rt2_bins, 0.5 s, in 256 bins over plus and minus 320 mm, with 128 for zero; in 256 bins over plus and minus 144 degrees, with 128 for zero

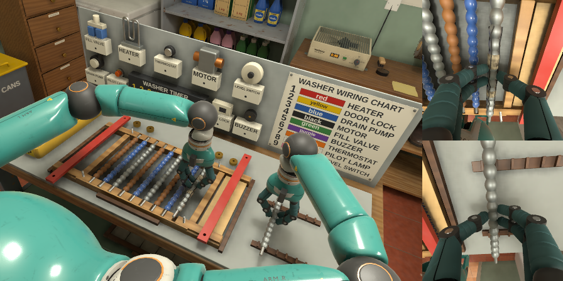R 470 -377 67, 0 -1 -100, 0 -100 1, 12, tips 0 -14 145, 12 15 146, -12 15 146. L 469 -143 64, 1 0 -100, 0 -100 0, 11, tips 0 14 145, 12 -14 146, -12 -14 146. Base. Camera -75 -358 710, 73 25 -64, 41 -91 11

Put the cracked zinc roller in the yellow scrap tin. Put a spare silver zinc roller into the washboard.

0 128 161 140 128 128 128 255 128 128 128 128 128 128 128 128 128 130 165 142 128 128 128 255 128 128 128 128 128 128 128 128 128 128 128 128
